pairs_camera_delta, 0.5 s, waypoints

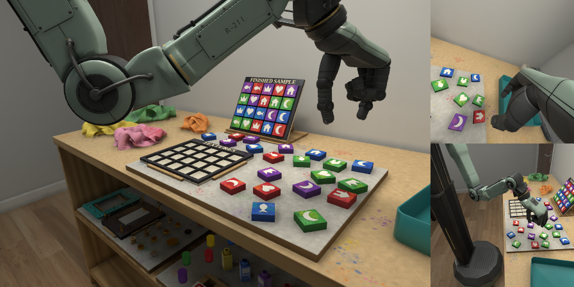R 250 -59 542, 5 94 33, 97 -12 19, 33, tips 20 20 149, 20 92 150, 8 52 89, -13 48 80. Base. Camera 348, -5 -94 -33

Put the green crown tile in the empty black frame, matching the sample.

position x=+0 y=+0 z=-1 rotation rx=+0.1 ry=-0.5 rz=-0.2 grip=-1 thumb thumb_x=+0 thumb_y=+1 thumb_z=+0 index index_x=+0 index_y=+0 index_z=+0 middle middle_x=+1 middle_y=+0 middle_z=+0 ring ring_x=+0 ring_y=+0 ring_z=-1 | base forward=+0 left=+0 turn_left=+8.1
